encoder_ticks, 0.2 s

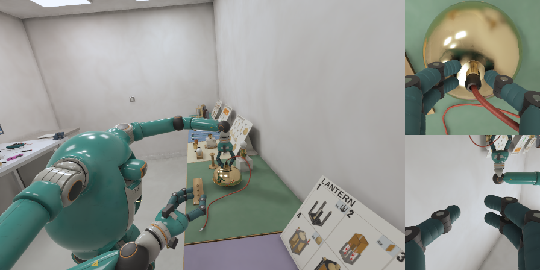R joints -9 80 11 121 -8 28 -4, 421 -264 298, 57 82 0, -82 57 1, 28, tips 0 -23 146, 12 22 147, -12 22 147. L joints 90 50 -73 65 -89 87 19, 592 242 134, 0 0 -100, 97 -25 0, 29, tips 0 23 146, 12 -21 146, -12 -24 147. Torso joints 474. Base. Camera 453 -738 643, 1 95 -30, 99 -5 -10
1948,2957,2175,3430,1955,2372,2004,28,0,-23,146,12,22,147,-12,22,147,3070,2622,1213,2791,1041,3034,2264,29,0,23,146,12,-21,146,-12,-24,147,474,0,0,2048

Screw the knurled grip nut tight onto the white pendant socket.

1948,2957,2174,3430,1955,2372,2004,28,0,-23,146,12,22,147,-12,22,147,3070,2621,1213,2790,1041,3035,2508,25,0,22,146,12,-20,146,-12,-21,147,474,0,0,2048
